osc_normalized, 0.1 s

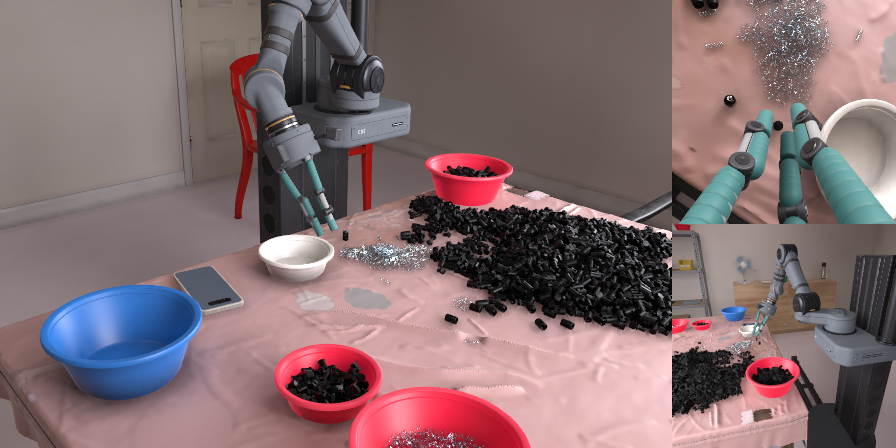R 412 -360 771, 49 14 -86, 87 -15 47, 22. Base. Camera 1308 -1152 1259, -69 62 -38, 67 74 2

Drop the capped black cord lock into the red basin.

[0.005, 0.000, 0.001, -0.008, 0.097, -0.021, 0.65, 0.000, 0.000, 0.000]
